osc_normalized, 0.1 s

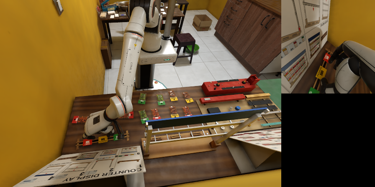R 683 -378 53, 0 -2 -100, 5 -100 2, 36, tips 22 27 165, 22 107 166, 8 62 105, -14 57 94, -30 55 85. Base. Camera 940 -200 743, -60 9 -79, 13 99 1

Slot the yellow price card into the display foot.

[0.001, 0.003, -0.050, 0.000, 0.000, 0.000, 0.46, 0.000, 0.000, 0.000, 0.000, 0.000, 0.000, 0.000, 0.000, 0.000, 0.000, 0.000, 0.000, 0.000, 0.000, 0.000, 0.000, 0.000, 0.000]
